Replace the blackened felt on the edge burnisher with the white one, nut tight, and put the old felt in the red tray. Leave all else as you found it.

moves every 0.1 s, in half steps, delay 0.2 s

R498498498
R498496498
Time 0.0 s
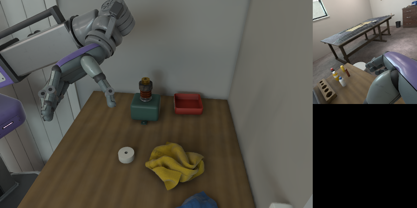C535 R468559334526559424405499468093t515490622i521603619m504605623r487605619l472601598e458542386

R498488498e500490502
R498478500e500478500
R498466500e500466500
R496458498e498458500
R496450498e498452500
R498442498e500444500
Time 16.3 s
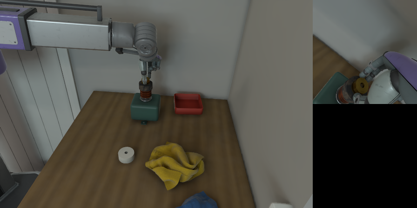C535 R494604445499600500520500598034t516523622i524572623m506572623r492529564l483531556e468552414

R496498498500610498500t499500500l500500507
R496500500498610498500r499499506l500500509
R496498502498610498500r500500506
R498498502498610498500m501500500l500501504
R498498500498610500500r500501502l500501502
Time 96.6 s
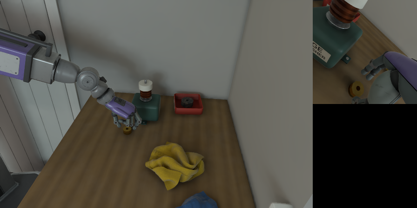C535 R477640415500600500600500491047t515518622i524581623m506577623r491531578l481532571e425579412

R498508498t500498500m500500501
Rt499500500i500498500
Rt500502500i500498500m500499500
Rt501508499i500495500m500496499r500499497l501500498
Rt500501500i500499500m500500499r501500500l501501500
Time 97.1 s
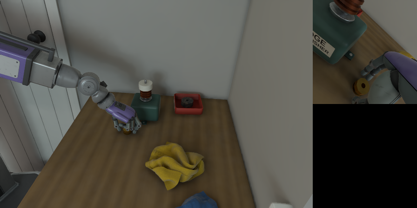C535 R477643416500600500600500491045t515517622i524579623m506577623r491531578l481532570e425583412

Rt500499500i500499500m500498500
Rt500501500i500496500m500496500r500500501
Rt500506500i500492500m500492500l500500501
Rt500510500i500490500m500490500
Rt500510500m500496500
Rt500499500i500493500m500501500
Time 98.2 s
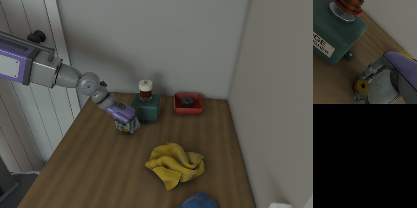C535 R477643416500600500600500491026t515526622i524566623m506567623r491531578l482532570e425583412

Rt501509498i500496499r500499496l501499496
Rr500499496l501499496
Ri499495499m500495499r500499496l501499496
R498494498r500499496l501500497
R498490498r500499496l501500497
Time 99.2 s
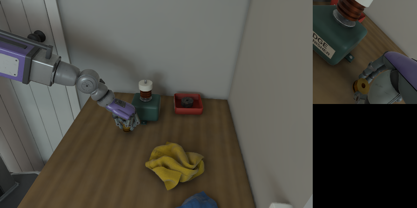C535 R476639416499600500600501503025t516526622i524566623m507567623r492528567l484530558e426579409

R503428510502424498500t501512497r500501497
R505432514502424500500t501513496i499493499m499493497
R507434518502424500500t501514496
R509436521502424500500
R512438525502424500500m500493498
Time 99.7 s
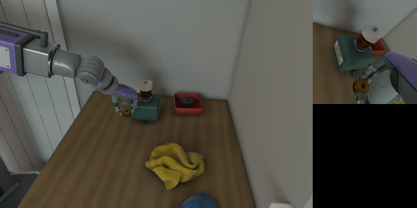C535 R477622418500600499578500562024t516527622i524566623m506566623r492529564l483531556e433565398

R514444531500424502500
R519450537500424502500
R521454541500424502500
R523458545500424502500
R525462546500426502500
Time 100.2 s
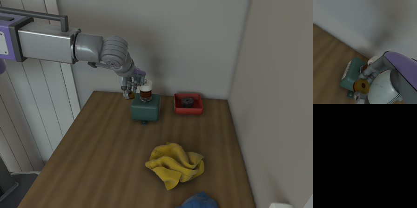C535 R481607425501600499523500597024t516527622i524566623m506566623r492529564l483531556e453554398

R527466548500426502500
R529470546500426502500
R531474548500424502500
R529486544500426500500
R527504538500430500500
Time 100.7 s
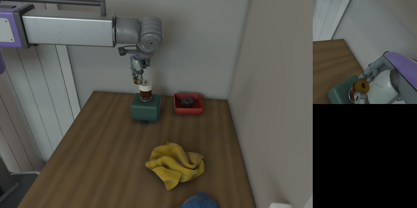C535 R488599437500600500459501591024t516527622i524566623m506566623r492529564l483531556e477547411

R518516527500446500500
R507514512500472502500
R498508500
Rt500513496
R498498500
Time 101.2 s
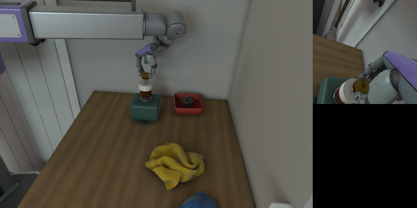C535 R494600445500600500420500560024t516527622i524566623m506566623r492529564l483531556e493548427

hold
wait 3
R498498498
R496500496
R496502496
R498502498
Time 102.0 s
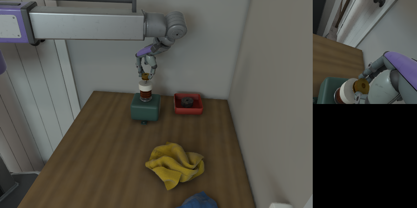C535 R494600445500600500420500560024t515527622i524566623m506566623r492529564l483531556e493548427

R498504500
R498508500
R498510498
R498510498
R498508498
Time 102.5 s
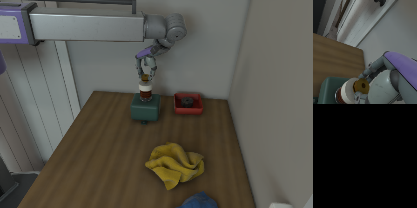C535 R494602445500600500420500560024t515527622i524566623m506566623r492529564l483531556e493550427

R498498498
hold
hold
hold
hold
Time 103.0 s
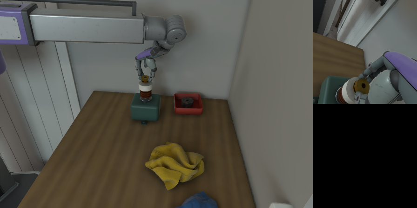C535 R494603445500600500420500560024t515527622i524566623m506566623r492529564l483531556e493551427

hold
R498498498500502498500
R498498498500516498500
R498498498502534498500
R498498500502566500500
R498498500500594500500
R498498500500610500500
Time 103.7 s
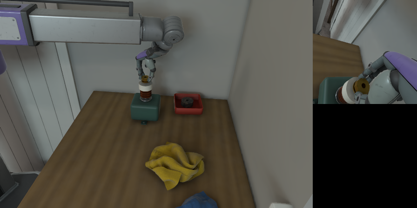C535 R494603445501600500431500572024t515527622i524566623m506567623r492529564l483531556e491551425

R498498500502616498500
R498498500502616498500
R498498500500614498500
R498498500500614498500
R498498500500614498500
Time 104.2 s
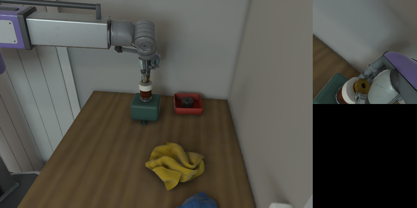C535 R494603445500600500519500598024t515527622i524565623m506566623r492529564l483531556e470551414

R498500498500614498500
R498500500500612498500
R498500500500614498500
R500500500500614498500t503513497m500492497
R500500498498614500500
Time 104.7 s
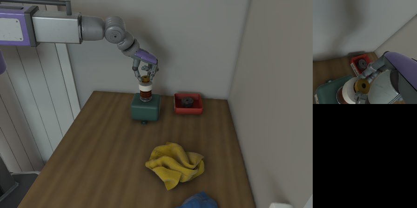C535 R494603445499600501593500538024t514527621i524565623m506567623r492529564l483531556e446550424

R500500498498614500500
R500498500498616500500
R500498500496614500500
R500500500496614500500
R500498498498616500500
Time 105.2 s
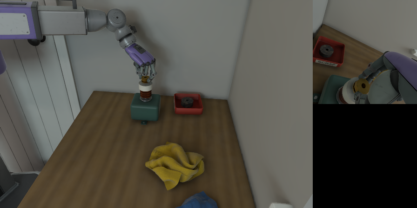C535 R494603445500600502583501444024t515527622i524565623m506566623r492529564l483531556e444550445

R498498498498614502500
R498498498498614502500
R500498500498616504500
R500498500500608504500
R500498500500572504500
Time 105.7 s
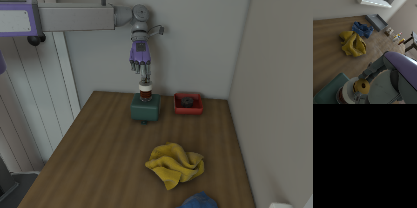C535 R494603445502600501498501400024t515527622i524565623m506566622r492529564l483531556e464551461

hold
hold
hold
R498498500500492500500t501507498i499496499m500496498
R498498500500482500500t499500500i500499500m500499500r500500501
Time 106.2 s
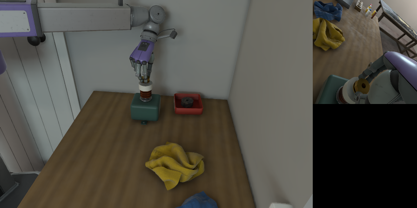C535 R494603445500600500458501409024t515527622i524565623m506567623r492529564l483531556e479551462

R498500500500462500500t500499500i500501500m500501500r500500501
R498500500500440500500r500500499
R496498500500416498500t500499500i500501500m500501500r500500499
R496498498500400498500t499499500m500501500
R496498498500392498500t499495500i500505500m500505500r500500501l500500501
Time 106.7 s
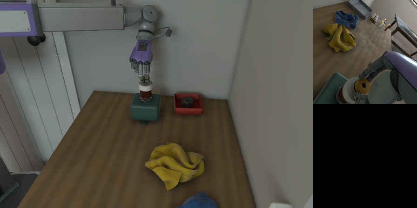C535 R494603445500600501488501401027t515525622i524567623m506568623r492529565l483531557e472551462

R498498498500390498500i500507500m500505500r500500503l500500502
R498496498500390498500t500498500r499502509l499500509
R498496498500388498500i500502500m500501500l500499508
R498498498500390498500i500499500r499501506l500501508
R498498498502388498500r500501504
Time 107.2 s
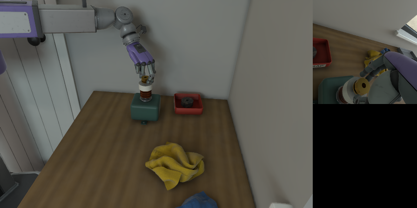C535 R494603445499600500573501432038t514521622i524575623m506574623r492530571l482531562e450551453

R498498498502390498500r500501503l500502504
R498498496502390498500r500501503l500500504
R498498496502390498500l500501502
R500496496502388500500l500500502
R500496498502390500500
